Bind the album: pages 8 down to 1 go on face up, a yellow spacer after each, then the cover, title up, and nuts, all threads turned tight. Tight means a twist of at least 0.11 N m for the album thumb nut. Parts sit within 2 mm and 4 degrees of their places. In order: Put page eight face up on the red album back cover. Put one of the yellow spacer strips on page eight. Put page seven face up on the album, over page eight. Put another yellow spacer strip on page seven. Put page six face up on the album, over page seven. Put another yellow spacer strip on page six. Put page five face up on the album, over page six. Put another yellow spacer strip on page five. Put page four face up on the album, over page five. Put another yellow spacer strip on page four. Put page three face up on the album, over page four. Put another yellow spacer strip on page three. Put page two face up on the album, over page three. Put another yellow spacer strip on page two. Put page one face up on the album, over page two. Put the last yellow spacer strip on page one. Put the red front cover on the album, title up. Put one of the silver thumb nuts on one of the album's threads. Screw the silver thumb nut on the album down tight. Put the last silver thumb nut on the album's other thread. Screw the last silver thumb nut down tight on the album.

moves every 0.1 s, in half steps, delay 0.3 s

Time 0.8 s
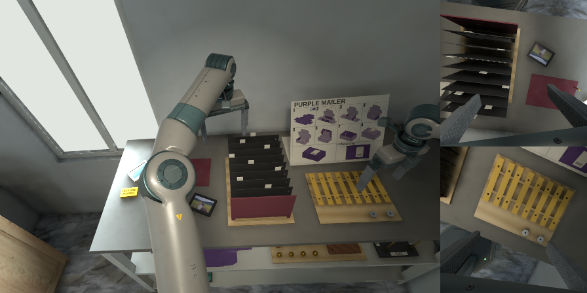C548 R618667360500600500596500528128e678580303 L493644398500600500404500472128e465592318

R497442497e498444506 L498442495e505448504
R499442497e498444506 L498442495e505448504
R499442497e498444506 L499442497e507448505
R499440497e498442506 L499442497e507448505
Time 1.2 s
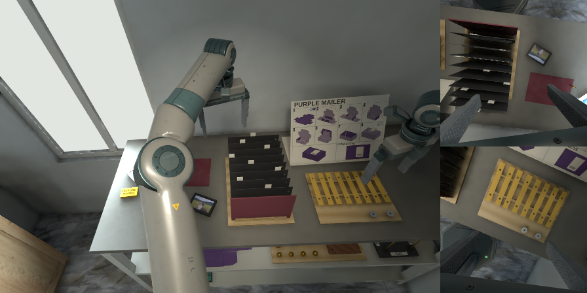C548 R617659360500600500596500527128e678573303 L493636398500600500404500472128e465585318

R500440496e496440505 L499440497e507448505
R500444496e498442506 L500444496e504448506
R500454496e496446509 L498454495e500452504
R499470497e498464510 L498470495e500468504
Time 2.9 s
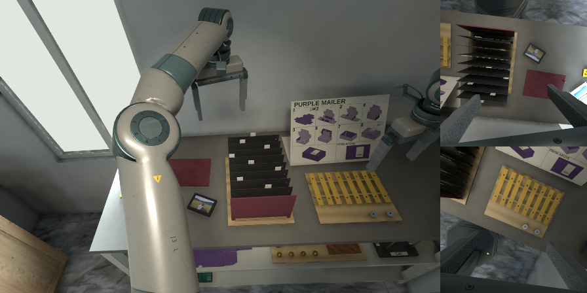C548 R614643360499600500596501526128e672555303 L490620399499600500404499474128e459567320

B527561483
B527563482
B528564482
B527563482
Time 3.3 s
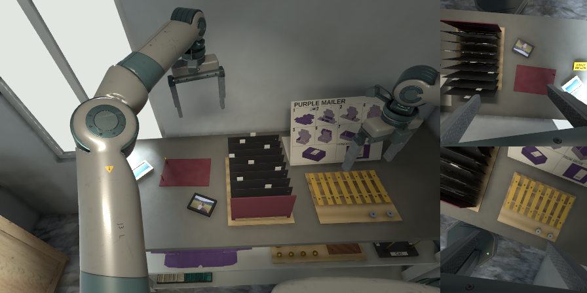C548 R596643361500600500597500522128e653555301 L473620404500600500403500477128e440567326

B526561483
B524556485
L501498496 B521550487
B518542489
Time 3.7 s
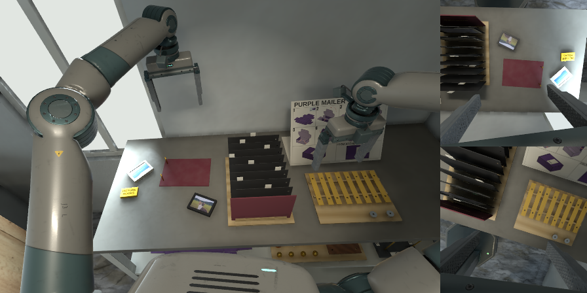C548 R571643362500600500599500517128e623555299 L451620413500600500401500483128e412566338

B514533490
B510523493
B505513496
hold
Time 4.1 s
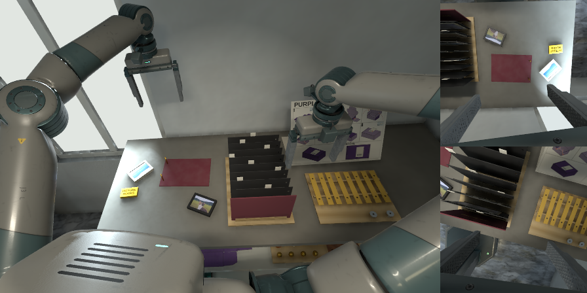C548 R556643364500600500599500513128e608555299 L438620419500600500401500486128e399566344

hold
hold
hold
hold
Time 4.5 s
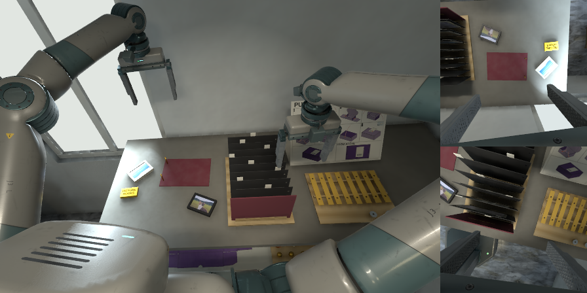C548 R551643365500600500599500512128e602555299 L433620421500600500401500488128e393566347

hold
hold
hold
hold
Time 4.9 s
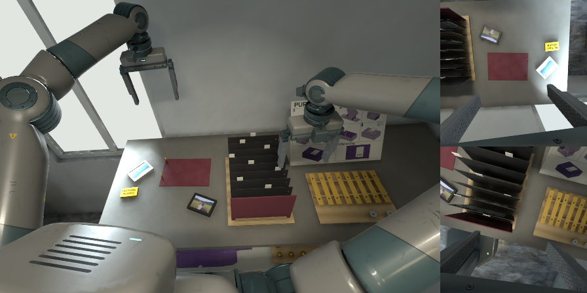C548 R552643364500600500599500512128e602555299 L435620421500600500401500488128e393567347

hold
hold
hold
R522502494503498508500 L515490484500508489500
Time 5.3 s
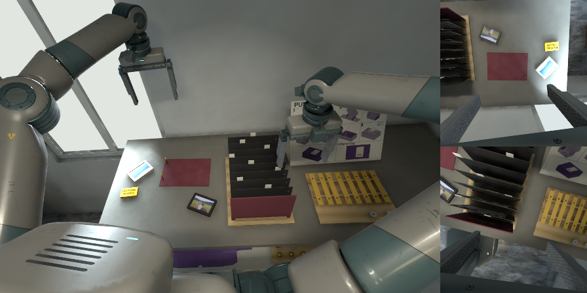C548 R552643364500600500599500512128e602555299 L434620421500600500401500488128e393567347

R544508492506498517500 L535480471497516480500
R563512488508496524500 L550470460496522471500
R565516487509494527500 L557464454495526468500
R565516489509494527500 L558464452496526466500
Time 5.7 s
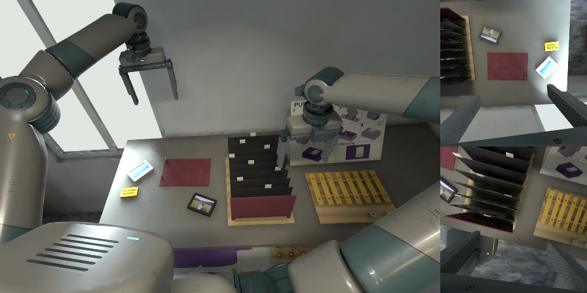C548 R552643365499600500599501512128e603556299 L434620421501600500401501488128e393566347

R559518491509492527500e575670452 L552464454497526464500
R538524502510484530500e562698479 L553452448498530461500
R513536516511470532500e544710509 L554436440500536455500
R490546526514458536500e521702534 L558420430504542452500e450504491
